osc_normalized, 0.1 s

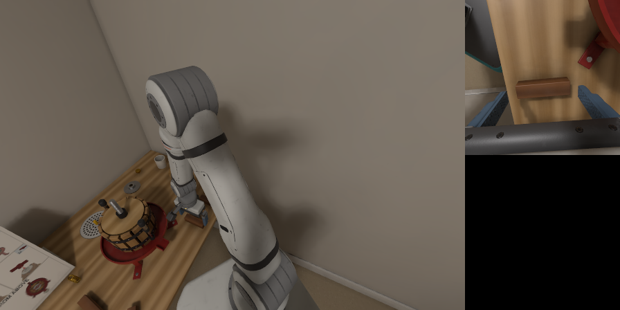R 405 91 54, -1 0 -100, 78 62 0, 110. Base. Camera -3 112 765, 65 -34 -68, -46 -89 0

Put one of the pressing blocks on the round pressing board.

[0.000, 0.001, -0.054, 0.000, 0.000, 0.000, -1.00, 0.000, 0.000, 0.000]
